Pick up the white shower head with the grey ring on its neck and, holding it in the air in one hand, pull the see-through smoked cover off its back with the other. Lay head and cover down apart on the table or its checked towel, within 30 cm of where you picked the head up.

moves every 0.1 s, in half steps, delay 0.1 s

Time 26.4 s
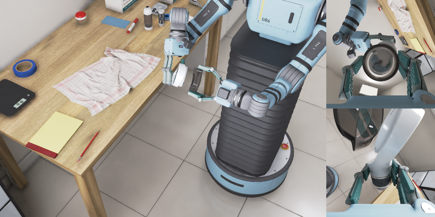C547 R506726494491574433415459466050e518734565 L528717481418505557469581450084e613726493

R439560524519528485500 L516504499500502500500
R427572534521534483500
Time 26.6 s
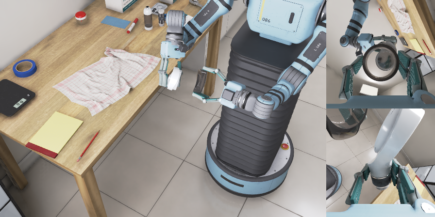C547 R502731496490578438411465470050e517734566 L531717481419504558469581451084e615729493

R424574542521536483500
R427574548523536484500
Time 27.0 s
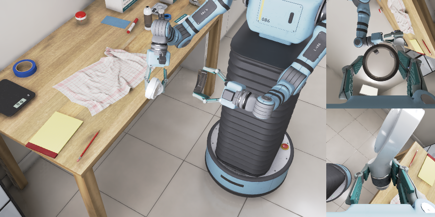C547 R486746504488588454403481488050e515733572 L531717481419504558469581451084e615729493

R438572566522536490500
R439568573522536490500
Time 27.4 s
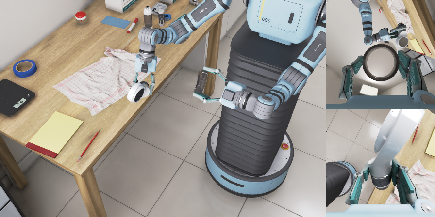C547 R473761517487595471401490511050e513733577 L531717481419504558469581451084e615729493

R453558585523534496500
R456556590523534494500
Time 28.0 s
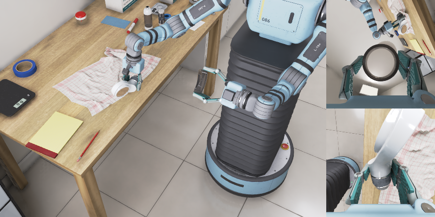C547 R460779544489599498410491543050e510730585 L531717481419504558469581451084e615729493

R482546570516522499500
R490548545510514500500
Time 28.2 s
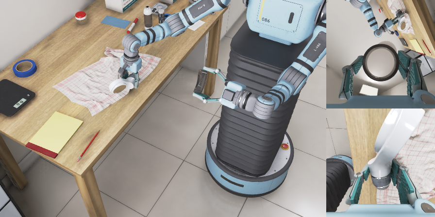C547 R457783553491599506414489551050e510730587 L531717481419504558469581451084e615729493

R496540522
R501530508
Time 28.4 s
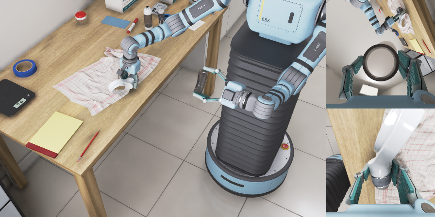C547 R456788557491599509417488554050e510730587 L531717481419504558469581451084e615729493

R502516500
hold
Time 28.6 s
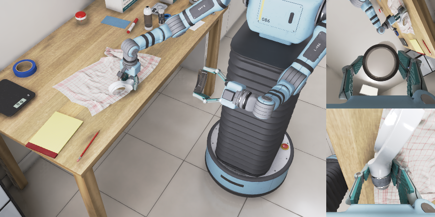C547 R456791557491599509417487554050e511731586 L531717481419504558469581451084e615729493

hold
hold
R500500500
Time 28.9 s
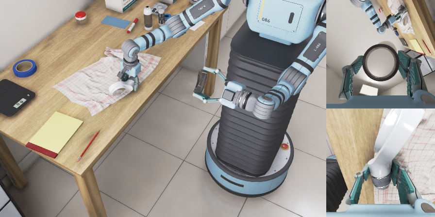C547 R456791557491599509417487554050e511731586 L531717481419504558469581451084e615729493

R500504500
R500508500
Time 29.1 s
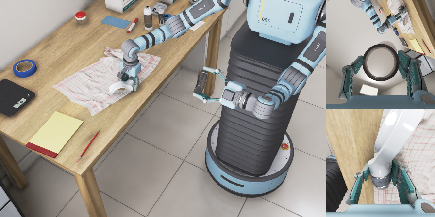C547 R456791557491599509417487554050e511731586 L531717481419504558469581451084e615729493

R502510500
R502498500
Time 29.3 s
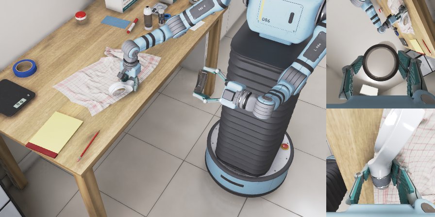C547 R456792557490599509417487554050e511731586 L532717481419504558469581451084e615729493

hold
hold
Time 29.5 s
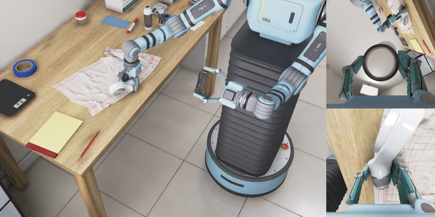C547 R456792557490599509417487553050e511731586 L532717481419504558469581451084e615729493

hold
hold
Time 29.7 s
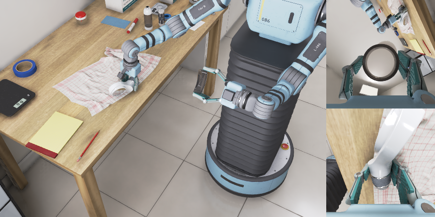C547 R456792557491599509417487554050e511731586 L531717481419504558469581451084e615729493

hold
R500500500500500500522
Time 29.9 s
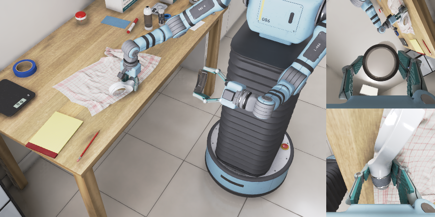C547 R456792557491599509417487554050e511731586 L532717481419504558469581451084e615729493

hold
hold
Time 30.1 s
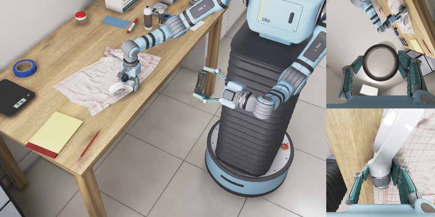C547 R456792557491599509417487554058e511731586 L531717481419504558469581451084e615729493

hold
R502496500
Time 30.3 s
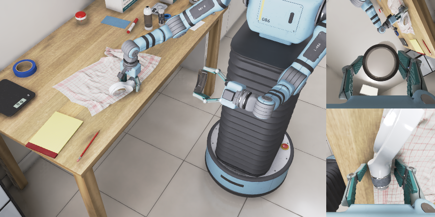C547 R456792557491599509417487554072e511731586 L531717481419504558469581451084e615729493

R502480498
R505460497
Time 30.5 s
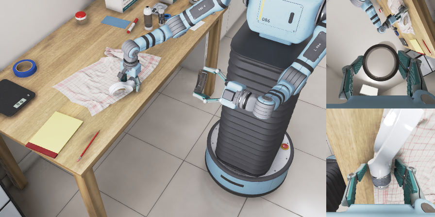C547 R456791557491599509417487554072e511731586 L531717481419504558469581451084e615729493

R507432493
R510414490
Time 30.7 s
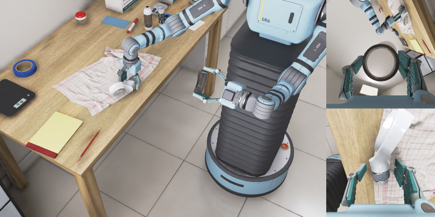C547 R457786557490599509417487554072e510731587 L531717481419504558469581451084e615729493

R515410486499498496500
R524424478494492489505
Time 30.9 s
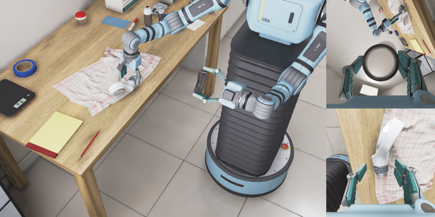C547 R458777556490599509417486553072e509729589 L531717481419504558469581451084e615729493

R544458459486482477500 L500502502500502500500
R561488439477472466509 L499504506502504498500
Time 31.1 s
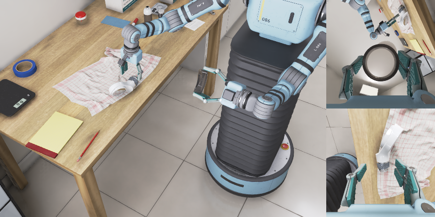C547 R460770553493600506414491551077e507726590 L532717481419504558469581451084e615729493

R573504427468466460500 L498508510502506498500
R580502424463462457505 L498510512504506499500
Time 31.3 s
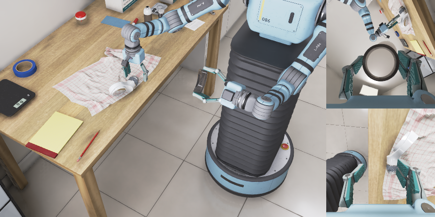C547 R467770546506600497409506541083e507726588 L531718482420504560468582452084e615728492

R580494426460462459500 L500510514504508499500
R582484427458462460505 L499512516505508497500
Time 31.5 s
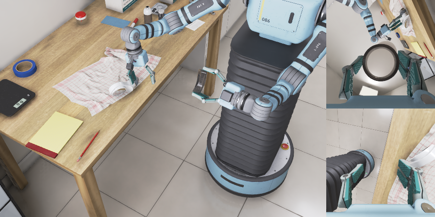C547 R475770539520597487407523527088e507726586 L531719483421503562468583454084e615728493

R579474428454464462500 L499512516503508496500
R574466434453468464505 L500510514503508496500
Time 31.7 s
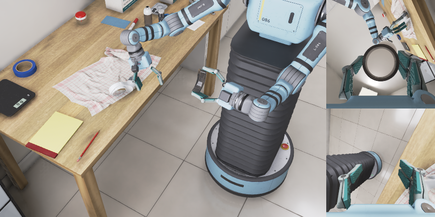C547 R483768532535591477408538511093e508727584 L531720485423503564467584456084e614728493

R574458436449468465500 L499510516504508499500
R569450439447470467505 L499510516504508499500
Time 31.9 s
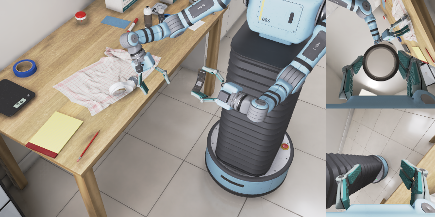C547 R491764525549581468414550493098e508727582 L531721486425503566467584458084e614727493

R565442442445472468500 L501510516504508499500
R560436447445474468505 L501508516505510497500
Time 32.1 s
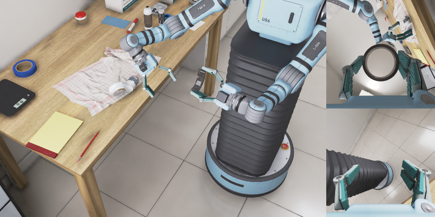C547 R497759519561568460421556474103e509728580 L531723488427502568466585461084e613727493

R552430454442478470500 L501508516505510497500
R548424457440480469505 L501508516504508499500
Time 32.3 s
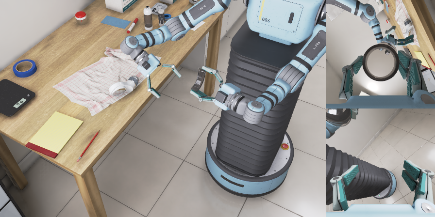C547 R503753514571553454430557457108e509728577 L531724490430502571465586464084e613726493

R539420464442484472500 L503508517504508499500
R534416467440486471505 L503510517504508499500
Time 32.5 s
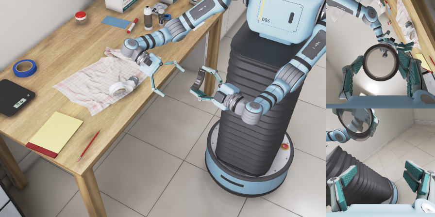C547 R508745510579536450439553441114e510728576 L531724491431501573464587466084e612725493

R527416474440490471500 L503508517504508499500
R519420481442492474500 L503508517504508499500
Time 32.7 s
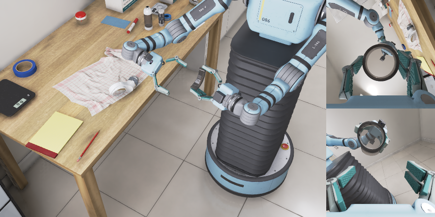C547 R511737507584519449446545429119e510729573 L531725493434500575464588468084e611725493

R512438488455494478500 L503506517504508499500
R507458493470498485500 L504506515504508499500
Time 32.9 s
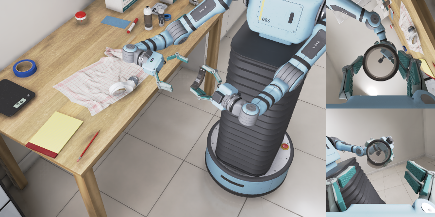C547 R512729505586502449452534419119e511729571 L531726495436499577463588471084e611724493

R503478496485500491500
L501500504
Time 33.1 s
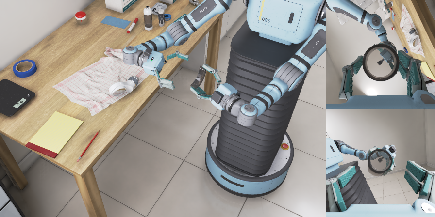C547 R513725505586494450454529416119e512729570 L532727496438497578463589474084e611724493

hold
hold
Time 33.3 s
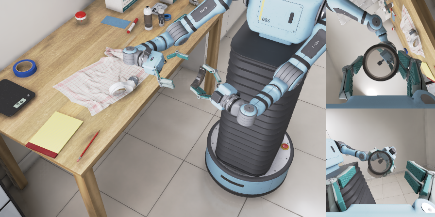C547 R513725505586493450454529416119e512729569 L532727496438498578463589473084e610723493

R513498494496502501500
R529498487491502505490
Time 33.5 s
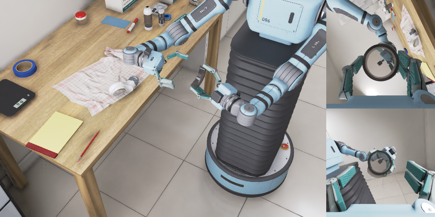C547 R513725505586492450454529416119e512729569 L532727497438498578463589473084e610724493

R546496478484504509500
R557494473480506511487
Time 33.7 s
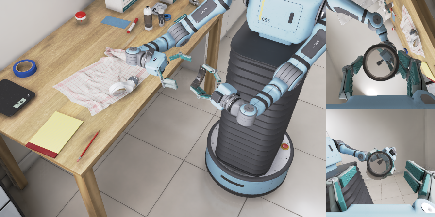C547 R517725503586492449452525416111e513731570 L532727497438498579463589473084e610724493

R553494475485506507500
R542496479491504503500
